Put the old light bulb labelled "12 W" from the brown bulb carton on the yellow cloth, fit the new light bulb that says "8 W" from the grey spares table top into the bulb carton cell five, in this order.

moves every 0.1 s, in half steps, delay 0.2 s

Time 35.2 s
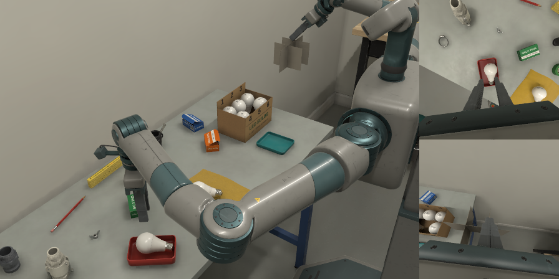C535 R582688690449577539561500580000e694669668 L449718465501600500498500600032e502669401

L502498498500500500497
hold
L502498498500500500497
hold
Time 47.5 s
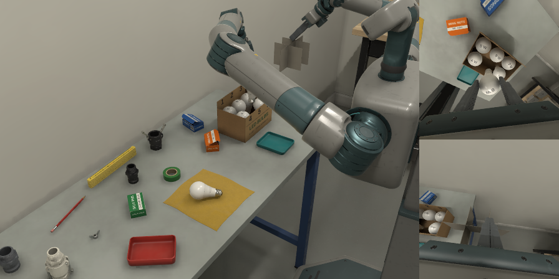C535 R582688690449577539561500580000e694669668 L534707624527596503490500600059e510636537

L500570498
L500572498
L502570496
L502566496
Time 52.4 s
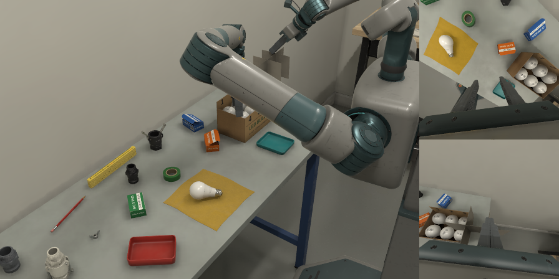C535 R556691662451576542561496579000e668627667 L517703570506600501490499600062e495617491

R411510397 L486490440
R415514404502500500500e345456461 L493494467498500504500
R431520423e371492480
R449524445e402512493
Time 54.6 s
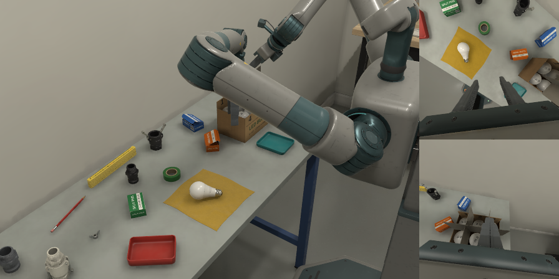C535 R531698637451576543561494579000e623611658 L513701556500600500490500600062e495613475

R492518503
R492518503
R492518503
R494516499
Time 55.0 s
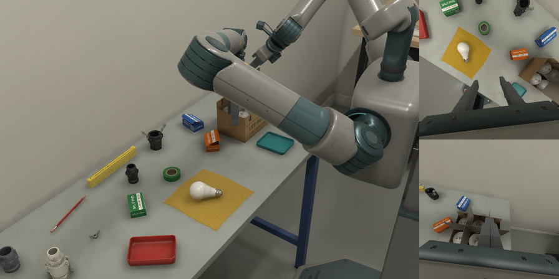C535 R530700638452576543561494579000e621613659 L513701556500600500490500600062e495613475

R496514498
R495512493
R495510491500500502500
R497510494498500504500
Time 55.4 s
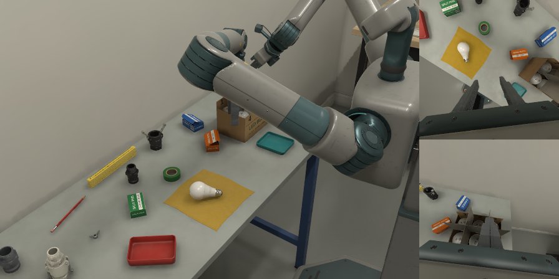C535 R529703638452576543561494579000e620614659 L513701556500600500490500600062e495613475

R500512496496500504500
R504514500496500504500
R506514503496500504500
R506512503496500504500
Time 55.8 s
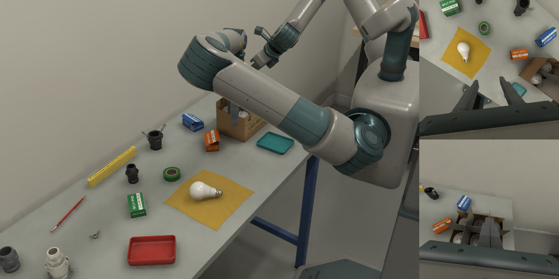C535 R529705638451576542561496579000e619615660 L513701556500600500490500600062e495613475

R504508502496500504500
R502504500
hold
hold
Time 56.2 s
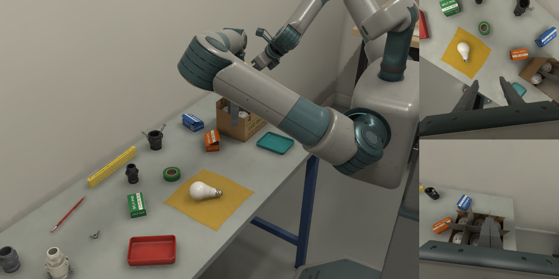C535 R529707638449576540561499579000e620617661 L513701556500600500490500600062e495613475

hold
R502502498
R502508498
R502514498
R502520498
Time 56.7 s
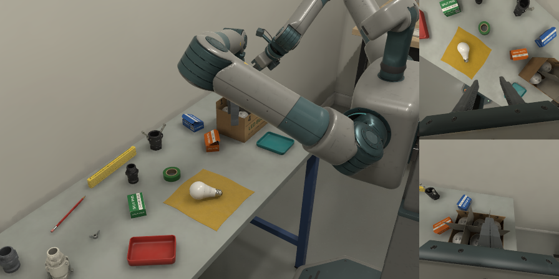C535 R529707638449576540561500579000e620618662 L513701556500600500490500600062e495613475

R502524496
R502528496
R502538498e481532512
R502550498
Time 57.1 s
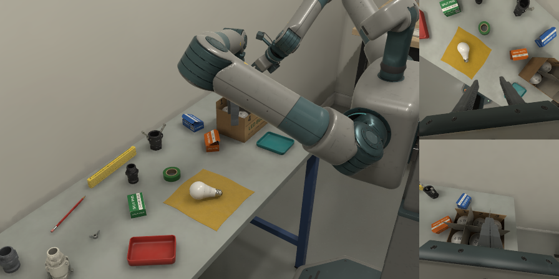C535 R529711638449576540561500579000e619619662 L513701556500600500490500600062e495613475

R502562498
R502566498
R502564496
R502560496
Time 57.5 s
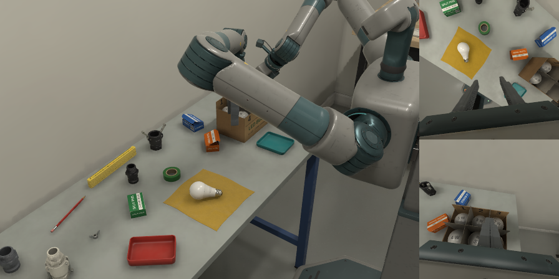C535 R529720638449576540561500579000e614626664 L513701556500600500490500600062e495613475

R502548496
R502536496
R500524498
R500516498
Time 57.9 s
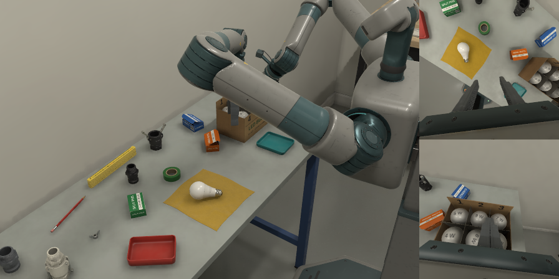C535 R529728638449576540561500579000e611631665 L513701556500600500490500600062e495613475

hold
hold
R502500498
hold
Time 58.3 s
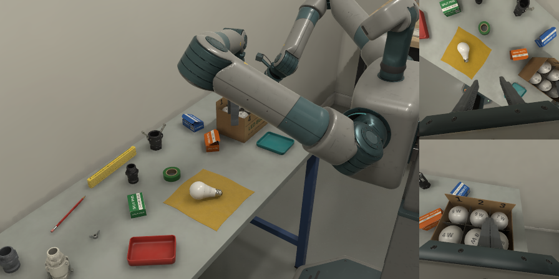C535 R529731638449576540561500579000e609633666 L513701556500600500490500600062e495613475

hold
R502500498500500500514
R502500498500500500509
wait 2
R500492498
R500482498
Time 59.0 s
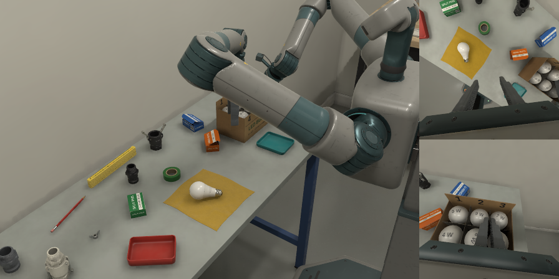C535 R529731638449576540561500579008e609633666 L513701556500600500490500600062e495613475

R502464498
R502448498
R511436507500500500507 L502498498
R526428523e568466506
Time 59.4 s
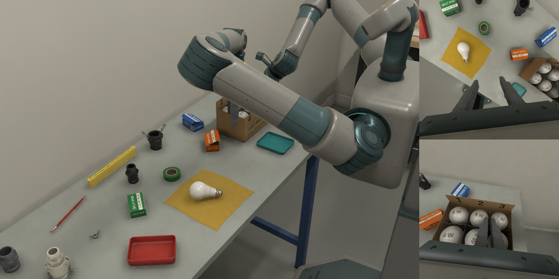C535 R529729638449576540561500579008e610632666 L513701556500600500490500600062e495613475

R544426542500500500513
R563428560
R576432571500500500513
R583434576
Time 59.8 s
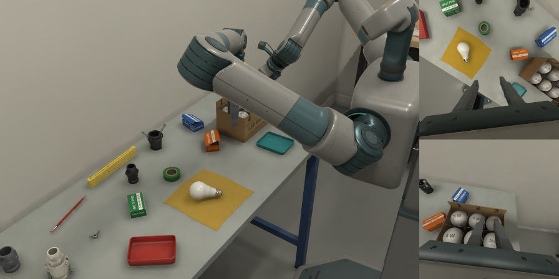C535 R532719641449576540561500579028e620626666 L513701556500600500490500600062e495613475

R585434578500500500513
R585436580e665538514
R577442574500500500506e648550510
R565450560
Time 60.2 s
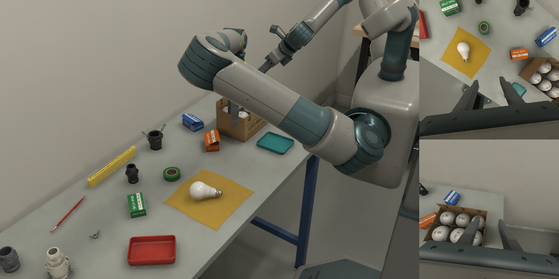C535 R546707655449576539561500579054e652627670 L513701556500600500490500600062e495613475

R546464543
hold
hold
hold
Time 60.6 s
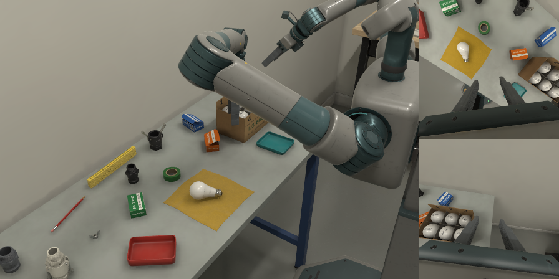C535 R556700664448576539561501579060e668634670 L514701556500600500490500600062e495613475

R502496498
hold
R502496498500500500500
hold
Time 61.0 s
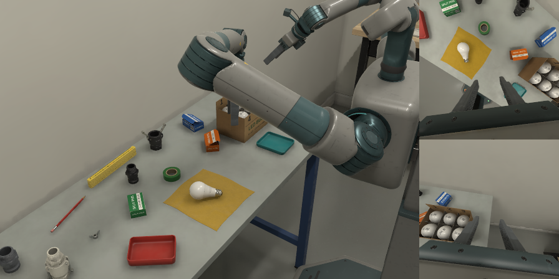C535 R556699665449576539561500579060e668634670 L513701556500600500490500600062e495613475

hold
hold
hold
R502498496
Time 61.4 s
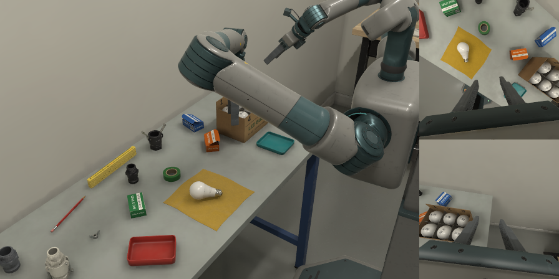C535 R557699665449577539561500579060e669634670 L513701556500600500490500600062e495613476

hold
hold
hold
hold
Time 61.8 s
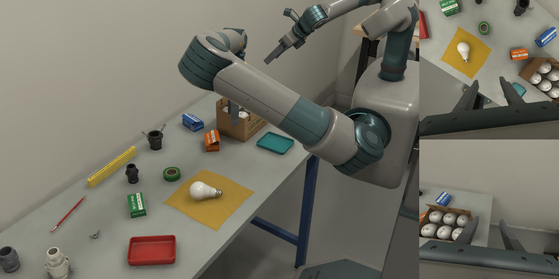C535 R557699665449577539561500579060e669634670 L513701556500600500490500600062e495613475

hold
hold
hold
hold
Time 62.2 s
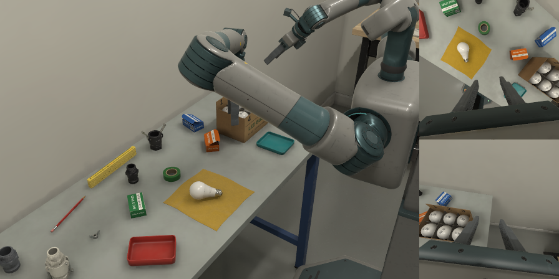C535 R557699665449577539561500579060e669634670 L513701556500600500490500600062e495613475

done
